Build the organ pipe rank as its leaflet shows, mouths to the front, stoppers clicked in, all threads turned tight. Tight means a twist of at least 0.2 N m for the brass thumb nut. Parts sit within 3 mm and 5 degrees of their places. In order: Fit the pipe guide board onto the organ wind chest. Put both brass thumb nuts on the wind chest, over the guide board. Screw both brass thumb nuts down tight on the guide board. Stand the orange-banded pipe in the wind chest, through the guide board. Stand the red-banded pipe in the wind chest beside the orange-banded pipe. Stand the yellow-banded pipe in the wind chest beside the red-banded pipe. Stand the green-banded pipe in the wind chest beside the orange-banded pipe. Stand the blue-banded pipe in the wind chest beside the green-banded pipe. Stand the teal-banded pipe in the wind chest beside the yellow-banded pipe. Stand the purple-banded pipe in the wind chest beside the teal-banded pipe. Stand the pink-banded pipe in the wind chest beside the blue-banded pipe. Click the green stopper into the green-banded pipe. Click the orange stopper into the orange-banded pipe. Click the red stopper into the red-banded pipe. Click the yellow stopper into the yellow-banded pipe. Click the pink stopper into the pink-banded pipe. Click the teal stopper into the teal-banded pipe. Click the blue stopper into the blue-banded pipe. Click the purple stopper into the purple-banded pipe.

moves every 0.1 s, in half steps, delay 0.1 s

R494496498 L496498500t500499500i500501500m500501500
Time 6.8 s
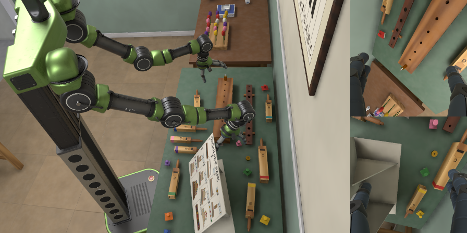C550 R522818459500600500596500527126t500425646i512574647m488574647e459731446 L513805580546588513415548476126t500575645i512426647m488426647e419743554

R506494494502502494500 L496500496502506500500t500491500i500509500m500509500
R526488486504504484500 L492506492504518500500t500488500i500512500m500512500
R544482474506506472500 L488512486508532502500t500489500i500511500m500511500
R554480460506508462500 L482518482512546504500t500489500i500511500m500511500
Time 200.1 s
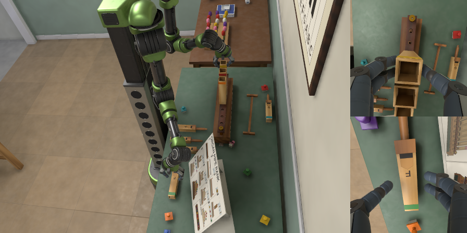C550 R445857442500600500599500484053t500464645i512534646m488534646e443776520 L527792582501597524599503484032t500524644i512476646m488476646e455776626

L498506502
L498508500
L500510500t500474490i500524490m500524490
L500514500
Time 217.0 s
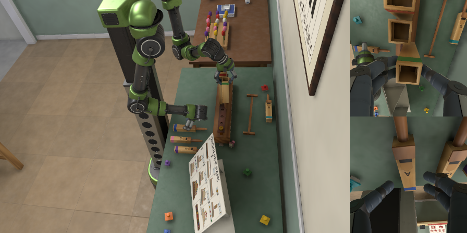C550 R465858531453588508483500401050t500466645i512533646m488533646e411770505 L525789543499600500599501483029t500523644i512477646m488477645e469777609

L486516502
L494518501
L498518500
L498516502
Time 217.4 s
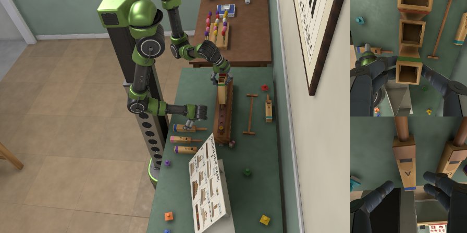C550 R465858532453588508483500401050t500466645i512533646m488533646e411770505 L521792544498600500599502483029t500523644i512477646m488477645e467777612

L498512502
hold
hold
hold
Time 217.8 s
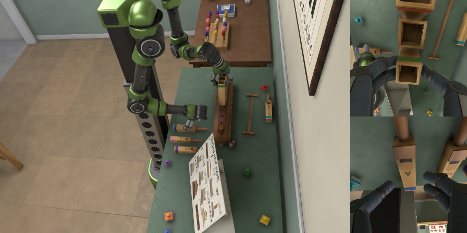C550 R465858532453588508483500401050t500466645i512533646m488533646e411770505 L521794544498600500599502483029t500523644i512477646m488477645e467777613

L500500502
L500502502
L500504502
L498508502
L498510502
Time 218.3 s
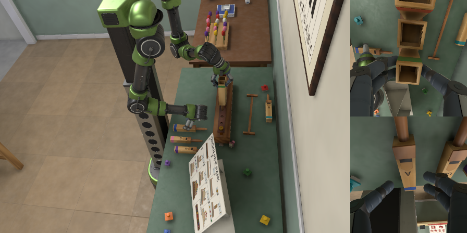C550 R465858532453588508483500401050t500466645i512533646m488533646e411770505 L521795544498600500599502483029t500523644i512477646m488477645e467777613

L498514502
L498520500
L498526500
L498530500
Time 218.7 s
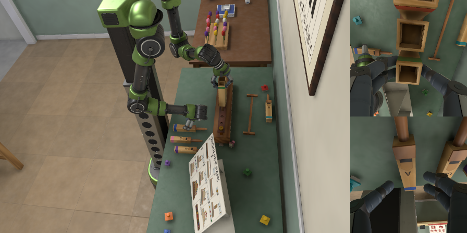C550 R465858532453588508483500401050t500466645i512533646m488533646e411770505 L521797544498600500599502484029t500523644i512477646m488477645e466777614

L498532502
L498530502
L498526502
L500522502
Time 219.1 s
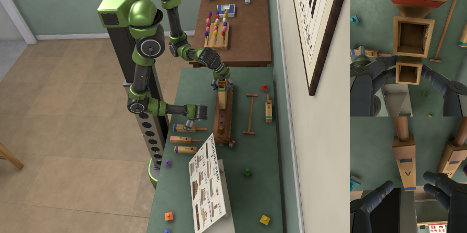C550 R465858532453588508483500401050t500466645i512533646m488533646e411770505 L521803544498600501599502483029t500523644i512477646m488477645e465777616

L500516500
L500510500
hold
hold
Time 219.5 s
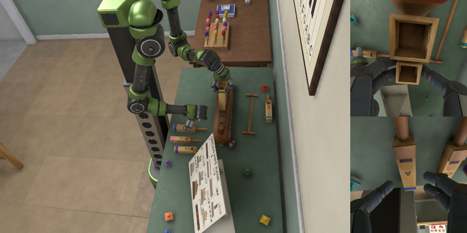C550 R465858532453588508483500401050t500466645i512533646m488533646e411770505 L521806544498600500599502483029t500523644i512477646m488477645e464777617

hold
R500518500 L498500502
R500536502 L498502502t500479493i500520493m500520493
R500546502 Lt500493498i500507498m500507498
R498544502 Lt500501500i500499500m500499500
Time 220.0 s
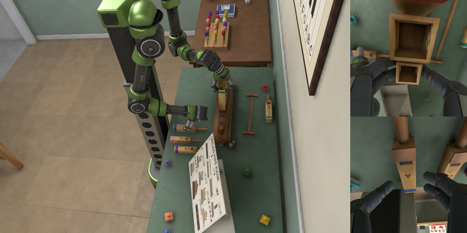C550 R465860532453588508483500401050t500466645i512533646m488533646e412771505 L521806544498600500599502483030t500524644i512477646m488477645e464777617

R500536500 Lt500502500i500498500m500498500
R500528500t500504500i500496500m500497500 L498500500t500502500i500497500m500497500
R498522500t500511500i500488500m500489500 Lt500503500i500496500m500496500
R498516500t500512500 Lt500507500i500493500m500493500
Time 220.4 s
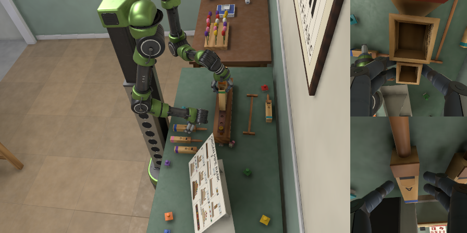C550 R465867532453588508483500401049t500467645i512532646m488533646e416772505 L521806544498600500599502483035t500527645i512474646m488474646e464777618

Rt500510500i500490500m500489500 Lt500506501m500494501
Rt500507498i500495499m500495499 Lt500505501
Rt500517493i500487495m500488496 L498492500
Rt500527486i500478491m500480492 L500484500m500499500
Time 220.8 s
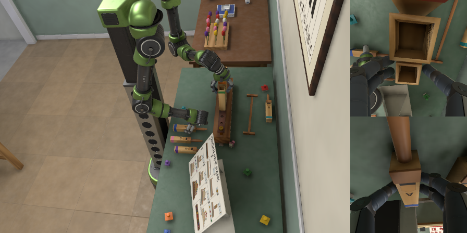C550 R465869532453588508483500401028t500477645i512523646m488523646e417772505 L521806544498600500599502483048t500533645i512468646m488468647e464777617

Rt500528486i500477491m500478492 L500472500
Rt500528486i500475490m500476491 L500462502
Rt500527487 L500450502
L503440495
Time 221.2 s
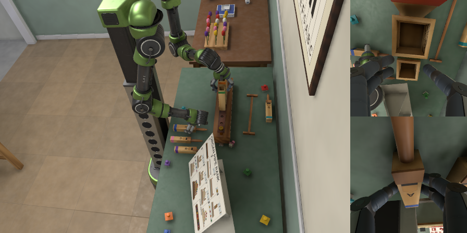C550 R465869532453588508483500401025t500480643i512522646m488522646e417772505 L521801544498600500599502483049t500534646i512468646m488467646e465777616

R500494502 L523432470498500502500
R500486502 L545426442495502505500
R498476500 L565422420493502507500
R500466498500496498500 L572420411491504508500
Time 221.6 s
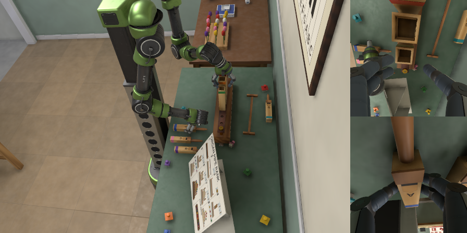C550 R465868532453588508483500401025t500480643i512522646m488522646e416772505 L524792540497600499599502483049t500534646i512468646m488467646e470777608

R509450484488480492500 L572420409493504505500
R522440472477460486500 L568418409492504501500
R534434462466448479500 L561418408493504497500
R541436456462442478500 L555418405495504493500
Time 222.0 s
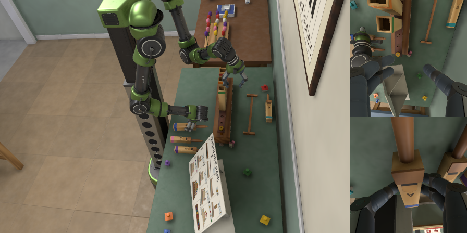C550 R467861529456590499492495400025t500480643i512522646m488522646e413771503 L537779524494600495598505481049t500534646i512468646m488467646e483771589

R545438456460442478500 L545428405497504492500
R551442455458442481500 L534440411499504492500
R555446456456442481500 L519466422
R561450455454442481500 L505488436499502496500
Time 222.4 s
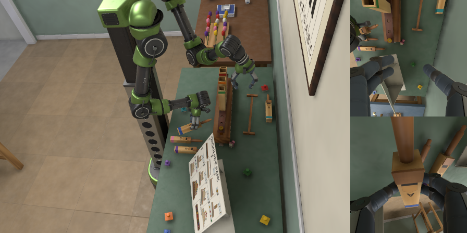C550 R475851521474590466523472407025t500480643i512522646m488522646e415771497 L545766508497600494598502479049t500534646i512468646m488467646e492762573

R564454457452444482500 L497500460
R564456457452446482500
R564456457450448482500 L497500496
R564458457450448482500
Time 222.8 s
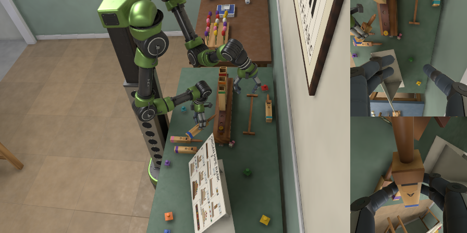C550 R486843512499579439547446430025t500480643i512522646m488522646e421773493 L546765499498600494597500478049t500534646i512468646m488467646e494758568

R564458459448448482500 L498500502
R562460459447448485500
R563460463445448485500
R563460465445450487500
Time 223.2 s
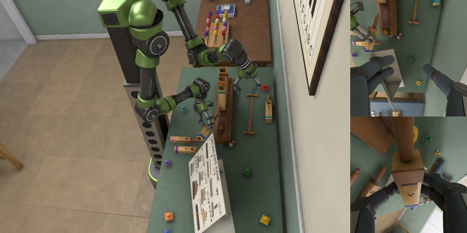C550 R499834503531554421557423470025t500480643i512522646m488522646e425773491 L546765499498600493597500478049t500534646i512468646m488467646e494758568

R564458471441454490500
R565456475440456492500
R563454479436460495500t500526488i500474489m500475490
R562454481434462495500
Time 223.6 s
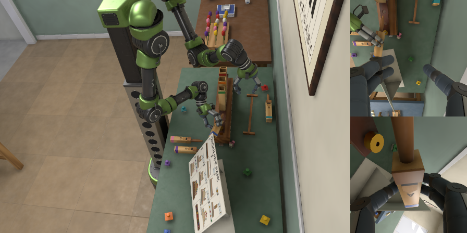C550 R510828498552528420555417507025t500480643i512522646m488522646e427774491 L546765499498600493597500478049t500534646i512468646m488467646e494758568

R560454486435464497500
R559452488433464499500
R558450492431466500500
R556450495431468500500
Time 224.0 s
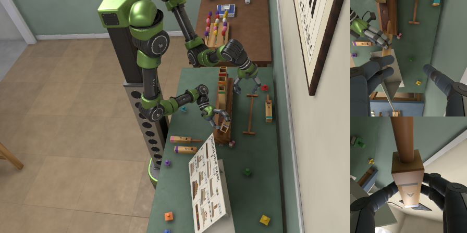C550 R521819495570498428548427549025t500480643i512522646m488522646e429775493 L546765499498600493597500478049t500534646i512468646m488467646e494758568

R554448497431472500500
R553448499429474502500
R553448501429474502500
R553448503429474502500
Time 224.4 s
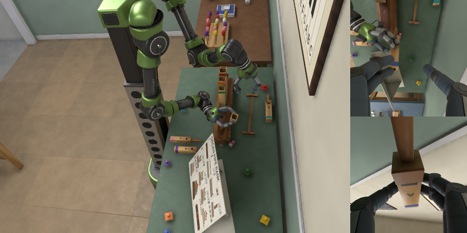C550 R531809494581472448536453581025t500480643i512522646m488522646e430775496 L546765499498600493597500478049t500534646i512468646m488467646e494758568

R550450506431478502500
R546452506437482501500
R540458507445486501500
R532466507457488499500
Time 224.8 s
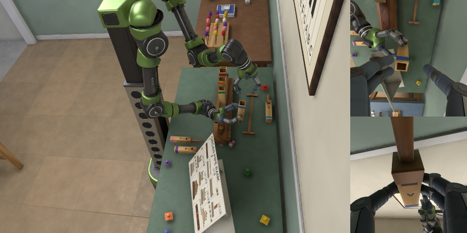C550 R541799496587456476523493597025t500480643i512522646m488522646e429775501 L546765499498600493597500478049t500534646i512468646m488467646e494758568

R519478505472494501500
hold
hold
R498498502
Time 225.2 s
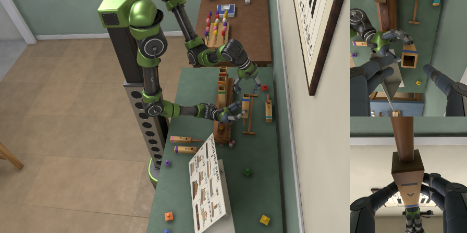C550 R545796497588454487520509598025t500480643i512522646m488522646e430776503 L546765499498600493597500478049t500534646i512468646m488467646e494758568

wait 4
R499496504
hold
hold
Rt500526489m500475489
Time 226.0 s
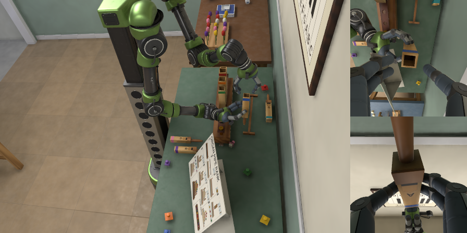C550 R545796497588454487520509598025t500480643i512522646m488522646e430776503 L546765499498600493597500478049t500534646i512468646m488467646e494758568

hold
hold
L498516502500502500500
L498534500
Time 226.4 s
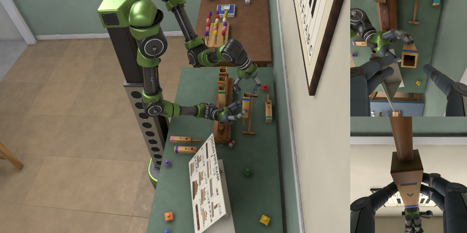C550 R545796497588454487520509598025t500479644i512522646m488522645e430776503 L546765499498600493597500478049t500534646i512468646m488467646e494758568

L498546500500502502500
L500544498498502502500
L500534500
L498528500t500496500i500503500m500504500
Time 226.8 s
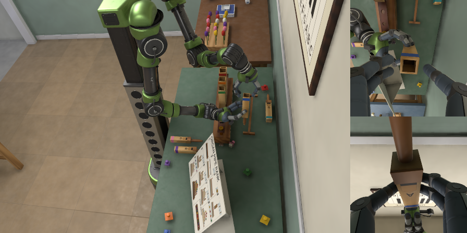C550 R545796497588454487520509598025t500479644i512522646m488522645e430776503 L546771499497600494597501477049t500534646i512468646m488467646e493760570

L498522502t500488500i500511500m500512500
L498514502t500488500
L498508502t500499500i500503501m500503500
Lt500491497i500506499m500506498
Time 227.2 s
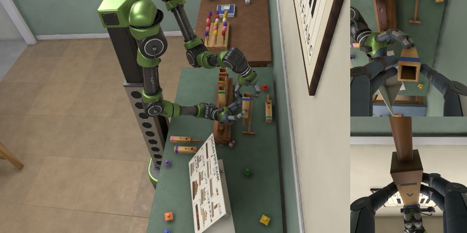C550 R545796497588454487520509598025t500479644i512522646m488522645e430776503 L546776498497600493597501476030t500524646i512476646m488477647e492761571

Lt500480492i500515495m500515495
Lt500468485i500524491m500524491
Li500525490m500525490
hold
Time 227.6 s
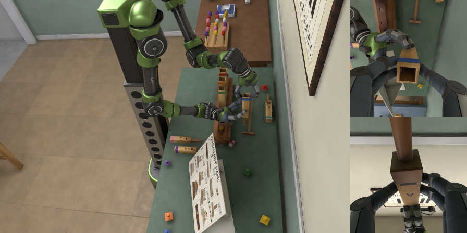C550 R545795497588453487520509598025t500479644i512522646m488522645e430776503 L546777498497600493597501476026t500521644i512477646m488478646e492762571

hold
Rt500520492i500480492m500481493
Rt500507498i500493498m500493498
Rt500499500i500501500m500501500
Rt500498500i500502500m500502500
Rt500497500i500503500m500503500
Rt500497500i500504500m500504500
Rt500492500i500507500m500507500
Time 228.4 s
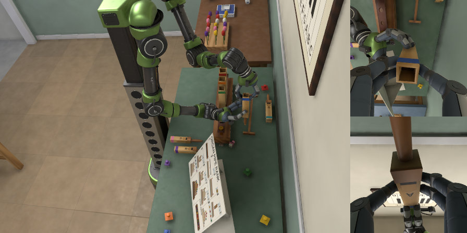C550 R545796497588454487520509598033t500475644i512525646m488525646e430776503 L546776498497600493597501476026t500520644i512477646m488478646e492762571

Rt500493501m500506501
Rt500494501i500505500
Rm500502501
R497498505
R492500503m500501500
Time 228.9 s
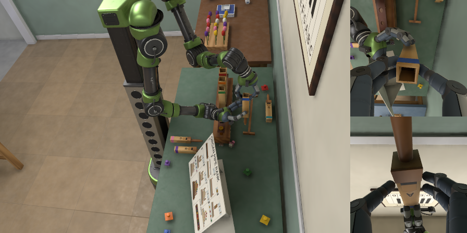C550 R545796497588454487520509598047t500468645i512532646m488531647e430776503 L546776498497600493597501476026t500520644i512477646m488478646e492762571

R487504504
R475512506
R461518509
R449526511
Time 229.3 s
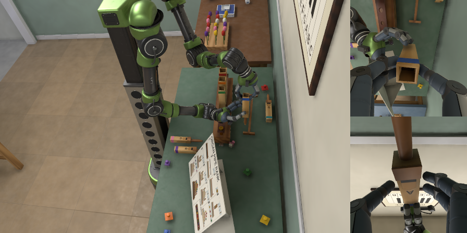C550 R542797497588454487520509598047t500468645i512532646m488532647e428775502 L546776498497600493597501476026t500520644i512477646m488478646e492762571

R437528511
R419522514
R406510518500498498500 L497500505
R410502517 L491506518502500500500
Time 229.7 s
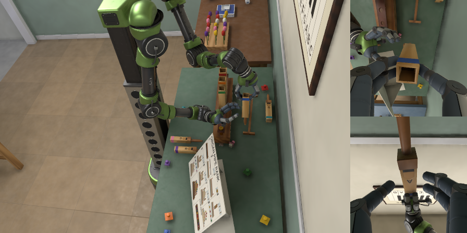C550 R533801499588454486520509598047t500468645i512532646m488532647e425774499 L546776498497600493597501476026t500520644i512477646m488478646e492762571

R423498515 L482516536502498500500
R443498512 L471528556504496499500
R457498509 L464538573504494499500
R473498509 L456548589506494499500
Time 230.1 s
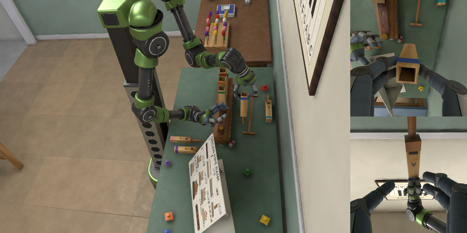C550 R520801501588453487519509598047t500468645i512532646m488532647e420772490 L544779502497600494597501477026t500520644i512477646m488478646e490764575

L452552598506494501500
L451552596506494501500
L456548589506494501500
L462540573506494501500
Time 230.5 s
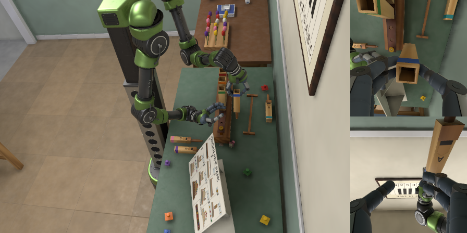C550 R516801502587453487519509598047t500468645i512532646m488532647e420771487 L537787518497600497598502481026t500520644i512477646m488478646e482771588

L469532558
L480518538504496499500
hold
L497502507
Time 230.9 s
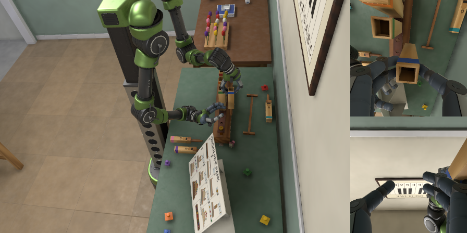C550 R516801502587453487519509598047t500468645i512532646m488532647e420771487 L532793528497600500599503483026t500520644i512477646m488478646e476775598

hold
hold
Lt500473488m500526490
L483500505500502502500
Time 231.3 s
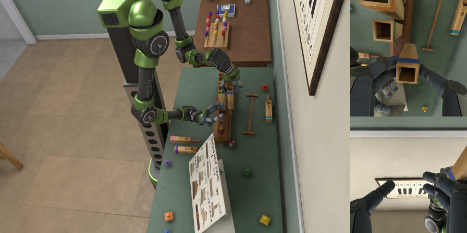C550 R516801502587453487519509598047t500468645i512532646m488532647e420771487 L531794529498600500599502484026t500520644i512477646m488478646e476775598

L459506507500504502500
L439510510500504502500
L437512511500504502500
L447512511
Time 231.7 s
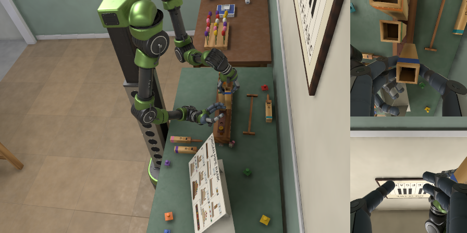C550 R517801502587453487519509598047t500468645i512532646m488532647e420771487 L527795529497600501598503483026t500520644i512478646m488478646e473776600

L465512508
L479514506
L490516502
L496518501
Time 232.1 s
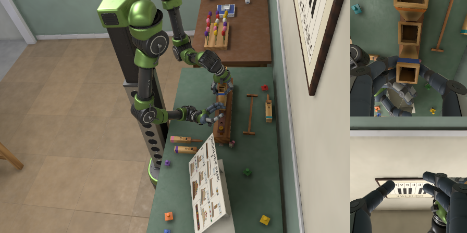C550 R516801502587453487519509598047t500468645i512532646m488532647e420771487 L519797531496600501598504482026t500520644i512478646m488478646e471776604

L498518502
L498516502
hold
hold
